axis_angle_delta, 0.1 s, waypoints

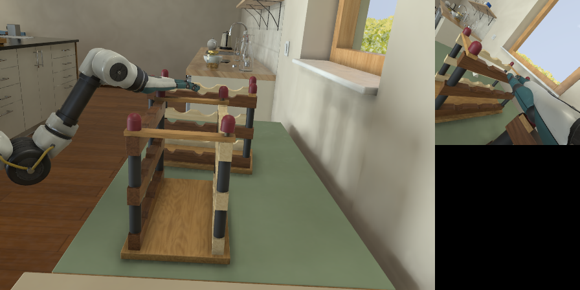R 690 -135 221, 44 11 -89, 86 24 46, 30, tips 56 103 75, 27 144 97, 4 153 102, -18 145 98, -40 122 85. Base. Camera 305 -1040 455, 50 81 -32, 86 -50 7

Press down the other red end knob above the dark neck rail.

position: 0.7 0.0 -2.2; rotation: 0.91 -0.40 0.12 2.0; gripper: 3.0; thumb: 0.1 0.0 0.0; index: 0.0 -0.1 0.0; middle: 0.0 -0.1 0.1; ring: 0.0 0.0 0.0
base: 0.1 0.0 0.0
